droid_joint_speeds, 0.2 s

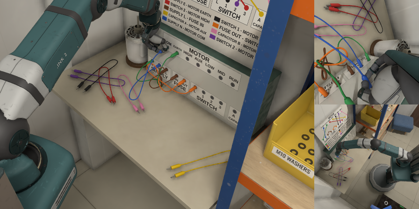R joints 9 64 58 36 -83, 759 -137 977, 14 -63 -77, 43 74 -52, 0, tips 18 35 107, 18 57 108, 7 45 63. Torso joints 759. Base. Camera -258 -393 1717, 69 19 -70, 27 -96 1

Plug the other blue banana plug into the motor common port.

[0.00, -0.10, 0.23, -0.29, -0.10, 1.00, -0.002, -0.014, 0.005, -0.002, 0.011, 0.005, 0.000, 0.000, 0.000, 0.000, 0.000, 0.000, 0.00]
